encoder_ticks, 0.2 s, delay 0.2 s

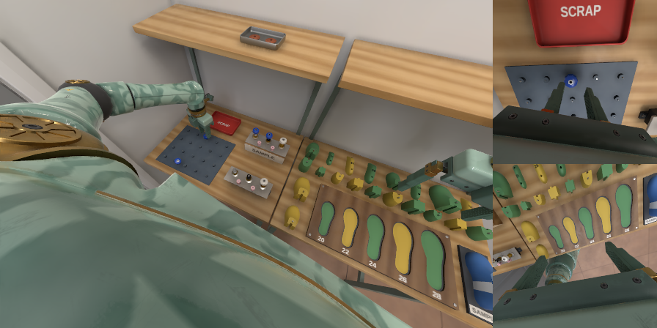R joints 98 55 -93 117 127 -108 96, 405 -242 292, 0 0 -100, 0 -100 0, 110. L joints 47 64 -68 79 97 -79 28, 423 470 55, 0 0 -100, -16 -99 0, 38. Torso joints 435. Base. Head 32 59. Camera 94 36 631, 43 27 -86, 54 -84 0
3158,2677,986,3377,3493,817,3142,110,2585,2774,1279,2950,3150,1146,2366,38,435,0,0,2048,2417,2722

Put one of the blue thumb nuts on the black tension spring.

3158,2677,986,3377,3493,817,3142,110,2581,2767,1281,2922,3146,1160,2405,38,435,0,0,2048,2417,2722
